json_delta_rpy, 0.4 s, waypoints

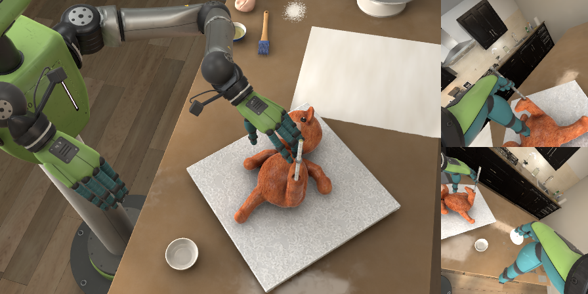R 443 -127 422, 0 0 -100, 100 8 0, 96, tips 15 -12 123, 21 106 124, 4 106 125, -13 107 122, -28 104 102. L 647 184 269, 34 -5 -94, -93 15 -34, 96, tips 15 12 123, 20 -103 125, 2 -103 126, -13 -107 122, -28 -104 102. Camera 916 -315 1183, -35 41 -84, 83 55 -8

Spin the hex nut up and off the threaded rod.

{"right": {"position": {"x": 0.9, "y": -1.4, "z": -0.6}, "rotation": {"roll": 0.0, "pitch": 0.1, "yaw": 0.0}}, "left": {"position": {"x": -8.7, "y": 5.8, "z": 0.0}, "rotation": {"roll": -0.4, "pitch": 0.5, "yaw": -0.1}, "thumb": {"thumb_x": -0.1, "thumb_y": -0.3, "thumb_z": 0.1}, "index": {"index_x": 0.8, "index_y": -2.0, "index_z": -1.1}, "middle": {"middle_x": 2.4, "middle_y": -4.4, "middle_z": -0.7}, "ring": {"ring_x": 0.2, "ring_y": 0.1, "ring_z": -0.1}, "little": {"little_x": -0.1, "little_y": 0.0, "little_z": 0.0}}}
